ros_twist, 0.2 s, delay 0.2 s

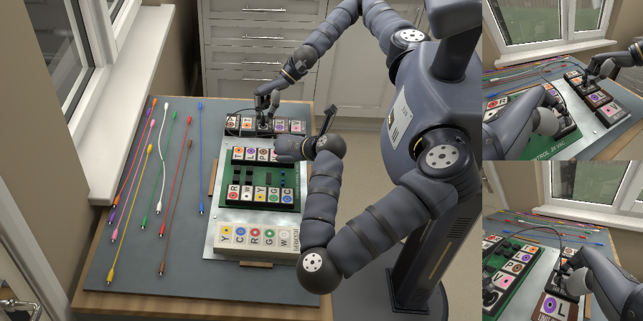R 449 -187 69, 4 54 -84, 100 -1 4, 0, tips 15 41 123, 17 60 127, 6 45 62, -10 43 56, -22 41 51. L 376 -58 75, -5 -58 -81, -99 16 -6, 0, tips 17 -39 124, 16 -58 127, 7 -46 63, -10 -43 56, -22 -42 51. Base. Camera 445 889 977, 5 -70 -71, -100 -8 1

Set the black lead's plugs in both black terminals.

right_twist: {linear: {x: 0.003, y: 0.003, z: 0.015}, angular: {x: 0.00, y: 0.00, z: 0.00}}
right_gripper: {position: 0.000}
right_thumb: {thumb_x: -0.002, thumb_y: -0.026, thumb_z: 0.018}
right_index: {index_x: -0.004, index_y: 0.022, index_z: 0.016}
right_middle: {middle_x: 0.000, middle_y: 0.000, middle_z: 0.000}
right_ring: {ring_x: 0.000, ring_y: 0.000, ring_z: 0.000}
right_little: {little_x: 0.000, little_y: 0.000, little_z: 0.000}
left_twist: {linear: {x: -0.001, y: -0.001, z: 0.015}, angular: {x: 0.00, y: 0.00, z: 0.00}}
left_gripper: {position: 0.000}
left_thumb: {thumb_x: -0.008, thumb_y: 0.022, thumb_z: 0.019}
left_index: {index_x: -0.007, index_y: -0.022, index_z: 0.015}
left_middle: {middle_x: 0.000, middle_y: 0.000, middle_z: 0.000}
left_ring: {ring_x: 0.000, ring_y: 0.000, ring_z: 0.000}
left_little: {little_x: 0.000, little_y: 0.000, little_z: 0.000}
cmd_vel: {linear: {x: 0.000, y: 0.000}, angular: {z: 0.00}}
